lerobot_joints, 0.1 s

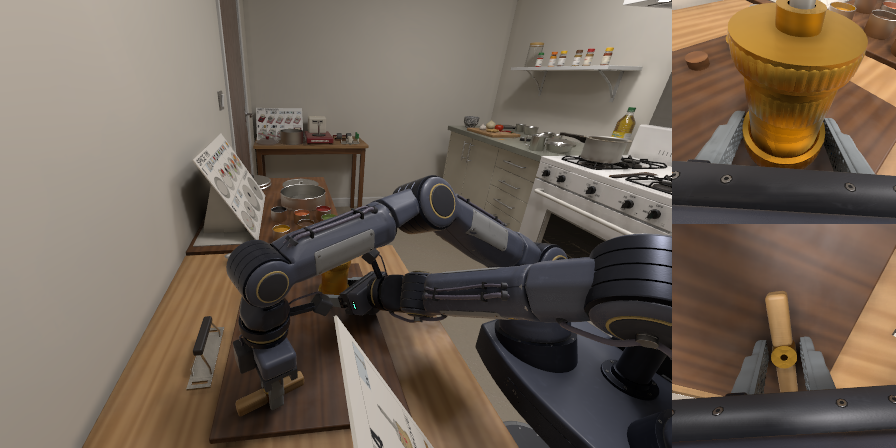R joints -4 59 12 40 -30 86 6, 653 -164 868, -1 0 -100, -15 99 0, 31. L joints -38 67 19 81 21 -15 128, 465 -366 868, 42 -80 -43, -88 -47 0, 73. Torso joints 396. Base. Camera 695 185 1323, -34 -84 -43, -93 37 2
{"right_j1.pos": -4.3, "right_j2.pos": 59.5, "right_j3.pos": 12.0, "right_j4.pos": 40.1, "right_j5.pos": -30.2, "right_j6.pos": 86.0, "right_j7.pos": 6.0, "right_grip.pos": 28, "left_j1.pos": -38.2, "left_j2.pos": 67.1, "left_j3.pos": 19.1, "left_j4.pos": 80.6, "left_j5.pos": 20.6, "left_j6.pos": -14.5, "left_j7.pos": 128.4, "left_grip.pos": 67, "t1.pos": 396.0, "forward.pos": 0.0, "left.pos": 0.0, "turn_left.pos": 0.0}

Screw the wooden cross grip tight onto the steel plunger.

{"right_j1.pos": -4.3, "right_j2.pos": 59.6, "right_j3.pos": 12.1, "right_j4.pos": 39.8, "right_j5.pos": -30.1, "right_j6.pos": 86.2, "right_j7.pos": 5.9, "right_grip.pos": 23, "left_j1.pos": -38.2, "left_j2.pos": 67.1, "left_j3.pos": 19.1, "left_j4.pos": 80.6, "left_j5.pos": 20.6, "left_j6.pos": -14.5, "left_j7.pos": 128.4, "left_grip.pos": 58, "t1.pos": 396.0, "forward.pos": 0.1, "left.pos": 0.0, "turn_left.pos": 0.0}
